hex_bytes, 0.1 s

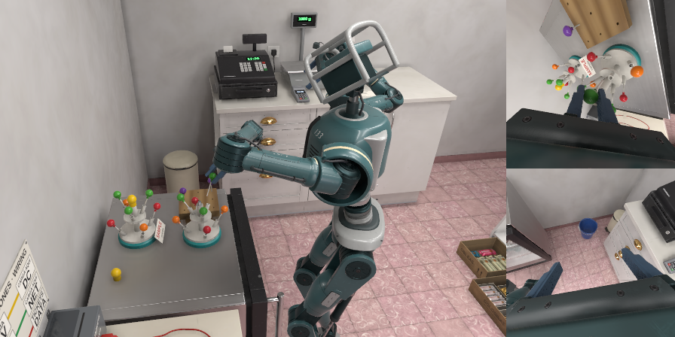R 253 594 1741, -63 75 22, 1 -27 96, 110. L -133 740 1139, -64 73 -21, 68 43 -59, 24. Base. Camera 943, 0 53 85, 100 -1 0

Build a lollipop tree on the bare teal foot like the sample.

80080080080080080000082882F80C8117F8843D72800800800
